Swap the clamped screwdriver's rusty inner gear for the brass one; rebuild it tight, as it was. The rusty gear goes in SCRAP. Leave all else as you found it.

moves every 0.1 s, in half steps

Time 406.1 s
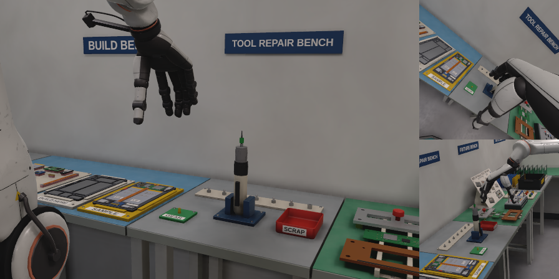C510 R470528488501600500538499593136t521485675i530648677m506649678r482650673l460647646e430473357

hold
R519500511500516500500t500506501i500494501m500494500r500494500l500496502
R548502528500540500500t500511501i500489501m500488500r500488500l500492504
R572504544500560500500t500511501i500488500m500488500r500488500
R589504553500574500500t500512500i500489500m500488500r500488500
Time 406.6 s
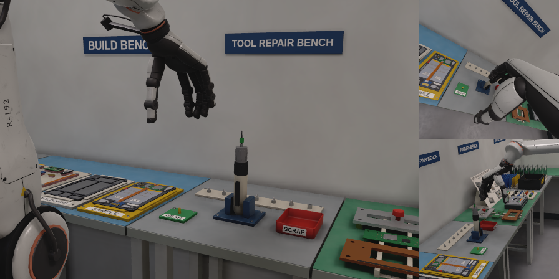C510 R482529494499600500567500574118t521497677i530635678m506636678r482637673l460639650e433472365

R592504557500580498500t500512500i500488500m500488500r500488500l501497502
R591504555501578496500t500512500i500488500m500488500r500488500l501496502
R589504555501574496500t500512500i500489500m500488500r500488500l500496502
R581506549498568498500t500511500i500488500m500488500r500488500l500493503
R576508544498564498500t500510500i500490500m500489500r500489500l500492503
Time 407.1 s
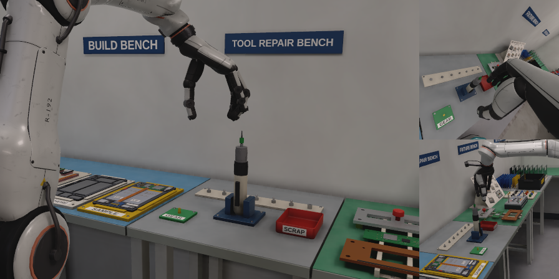C510 R506530508499600500599501513079t521516677i530615678m506616678r482616673l461632653e442475397

R568512541499558496500t500503500i500495500m500495500r500495500l501490503
R561516536500552498500t500502500i500498500m500497500r500497500l500490501
R556518533500550498500t500502500i500499500r500499500l500488500
R545530525500548498500t500503500l500497500
R532548517500548500500t500503500i500497500m500498500l500496500
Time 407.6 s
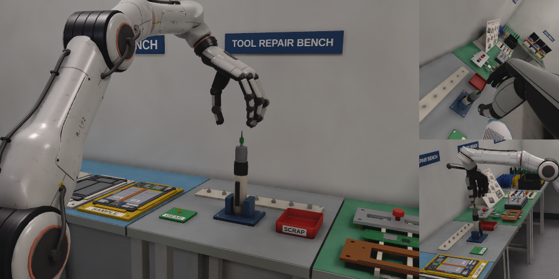C510 R521537517500600501593500463070t522521677i530611678m506612678r482612673l461618655e453491426

R524554512498546500500t500499500i500499500m500499500l500500499
R519556509498544500500t500501500l500497500
R507566505500540500500i500501500l500499500
R500556500500528500500
R499528496
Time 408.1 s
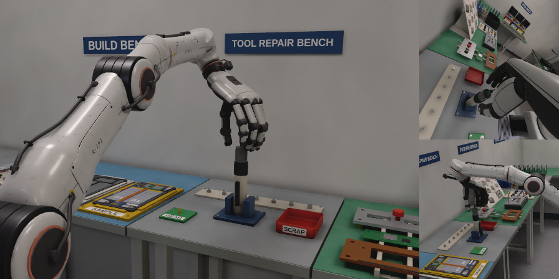C510 R524552519501600500575500434068t522522677i530611678m506611678r482612673l461615655e459510442

R501504496500502502500
R501498496
hold
R501504496t500505500i500495500m500495500r500495500l500495500
R503512496
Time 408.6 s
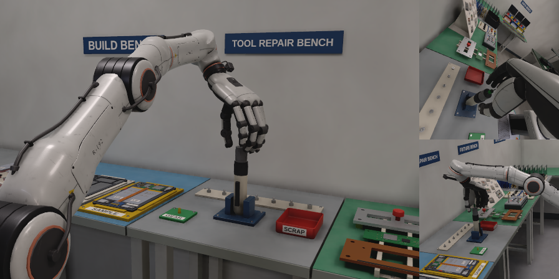C510 R524553519500600500575500434062t522524677i530608678m506608678r482609673l461612655e460510442

R503526496t500505500i500495500m500495500r500495500l500495500
R502542498t500504500i500495500m500495500r500495500l500495500
R500544498t500504500i500495500m500495500r500495500l500495500
R499538496t500504500i500495500m500495500r500495500l500495500
R499528496t499504500i500495500m500495500r500495500l500495500
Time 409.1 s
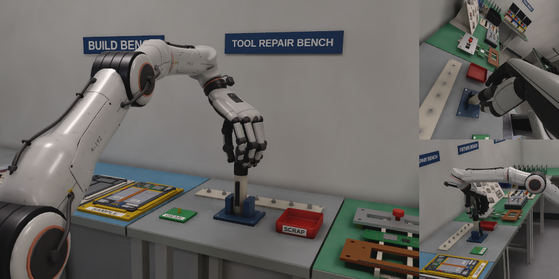C510 R524564519500600500575500434048t522531677i530600678m506600678r482601673l461604655e460507440

R500518498t499504500i500495500m500495500r500495500l500495500
R500508498t500505500i500495500m500495500r500495500l500495500
Rt500505500i500495500m500495500r500495500l500495500
Rt500505500i500495500m500495500r500495500l500495500
Rt500505500i500495500m500495500r500495500l500495500
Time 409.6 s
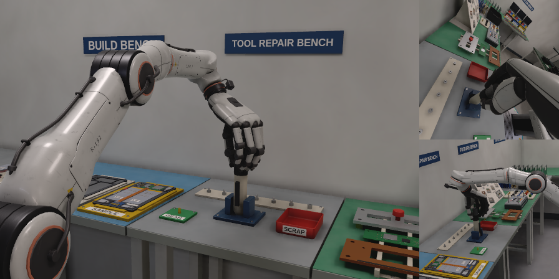C510 R524566519500600500575500434033t521538677i530592678m506592678r482593673l461595655e459507440

Rt500505500i500494500m500499500r500495500l500495500
Rt500506499i500496499m500498499r500494500l500494500
Rt502522493i500489496m500493497
Rt503532489i499484494m500490496
R500498498
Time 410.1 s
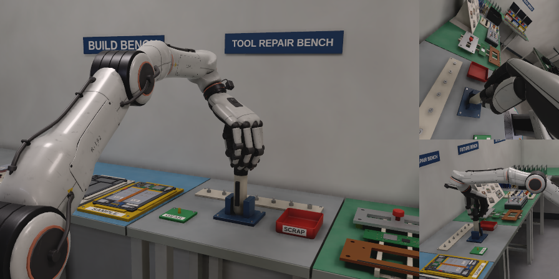C510 R524566519500600500575500434028t522542676i530590678m505592678r482586673l461589655e459507440

Ri499482494m501489496r500498500l500499500
Ri499482495
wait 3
R500498498500494500500
R502500498500482500500
R502500498500466500500
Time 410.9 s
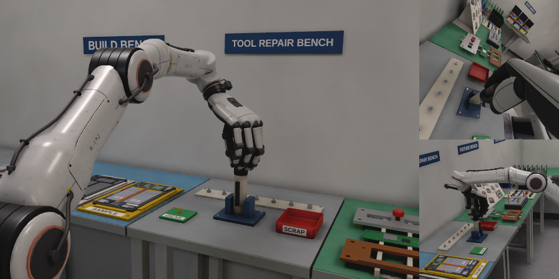C510 R524566519500600500579500439028t523542676i530590678m506591678r482584673l461588655e459505438

R500498498500452500500t501534488i499480493m500489496
R500498500502446500500t500538486i499477492m501489496
R500500500502444500500t498542484i500475491m501489496
R500500500502444498500
R500500500502442498500
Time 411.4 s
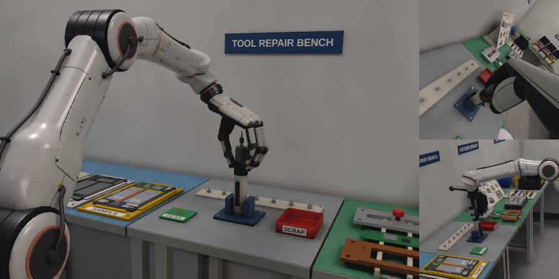C510 R524566519500600499598500483027t524542676i530590678m505590678r482584673l461588655e454490424

R500500498502444500500m501487495
R499500496502450500500
R501500496502468500500
hold
hold
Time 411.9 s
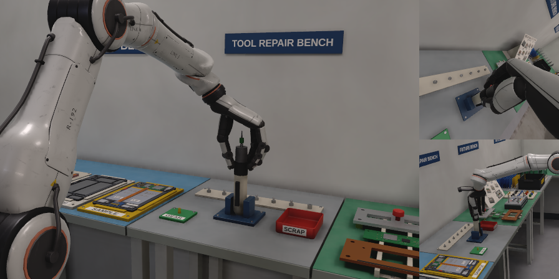C510 R523566519500600500598500518027t521542676i531589678m506591678r482584673l461588655e452483414

R500498498500500500500
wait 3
R500498498
hold
Rt504542483m501485494
hold
Rt504539485i498478492m501486494
Rt502520495i499489497m500493498
R502500498502502500500t500499500i500499500m499500500
R491500507i500501500m500501500r500501500l500501500
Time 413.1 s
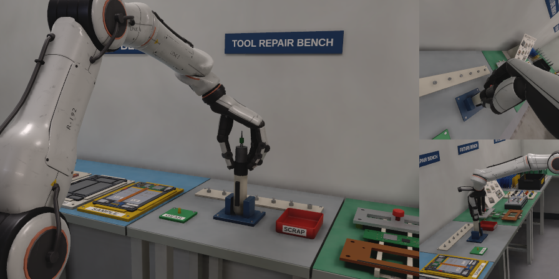C510 R523566519500600500598500517030t520540677i531590678m505592679r482584673l461588655e452483414

R475500520t500499500i500502500m500502500r500502500l500502500
R465500541t500499500i500502500m501501500r500503500l500503500
R468502562t500497500i500503500m501497499r500504500l500504500
R490504553m501495498
R525506520r503488497
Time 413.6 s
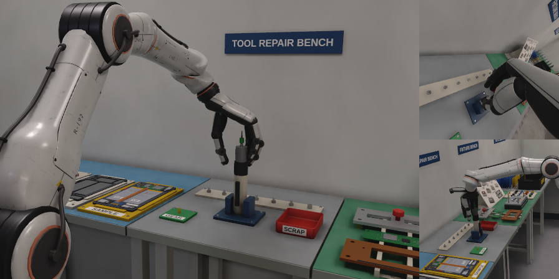C510 R521566530501600499598499518035t520538676i531593678m506595678r482594674l460593655e453488422

R543502472r502489497
R539498433502500500500t500499500
R528496415t501500500i499500500r499506500l500505500
R517498416t499501500m500499500r499508501
R498500433t493508499
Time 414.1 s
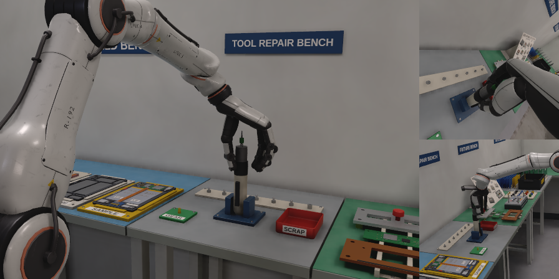C510 R528566513500600501598499518039t522534677i530594678m506595678r482594673l460597655e452482411

R461500463t495511498
R449500512t499503500
R466498559t501500500
R475500591l501500500
R472502601i500490498
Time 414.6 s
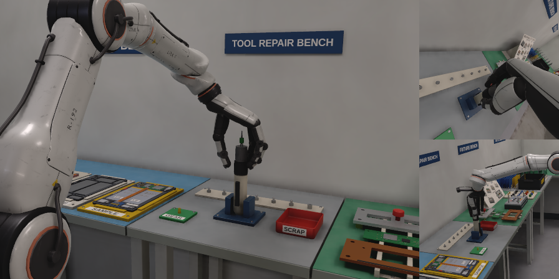C510 R521565523501600500599499517038t521539676i530595678m505602680r482596673l461598655e451484415

R490504573i500495499
R526504526i500500499m500494498
R547500473i500501500m500499499r501493499
R543496434r500498499
R527496417r499500500
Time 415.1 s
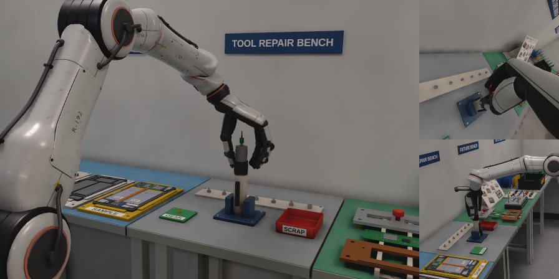C510 R527566522500600501598500518037t528535677i530594678m506594677r482594672l461598655e454486418

R517498416r500501500
R499500431t491508499m500500501
R463502464t493511498
R449500514t499503499
R466498559t501500500
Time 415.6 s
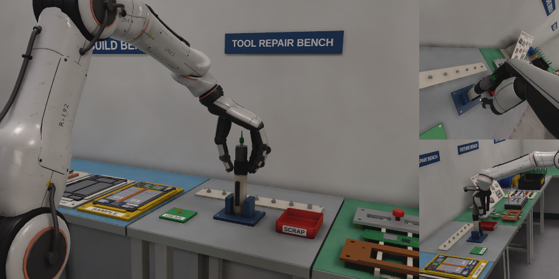C510 R522566513501600501599499517036t520540676i529602679m506594678r483595673l461598655e450480407

R477500592
R472502601i501489499
R490504573i500495499m501493498
R526504526i500499500m500495498
R546502475i500501500m500499499r500493499
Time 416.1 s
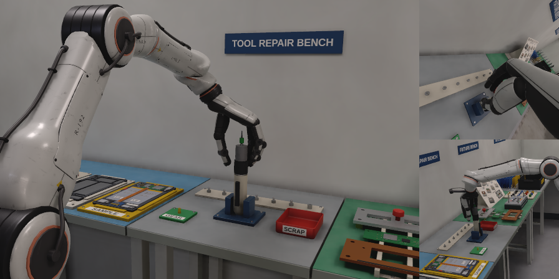C510 R523566529501600499598500518033t521539676i530593678m506594678r483595673l461598655e453489423

R543496434r500498500
R527496417m500501500r500501500
R517498420r500501500
R507500440t490507499
R487500480t493511498
